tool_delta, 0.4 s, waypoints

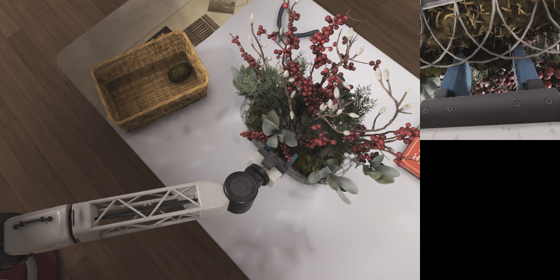R 163 949 295, 71 21 68, -69 0 72, 57. Camera 1124, -5 94 33, 100 5 0

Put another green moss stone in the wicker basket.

R500496499500501501511
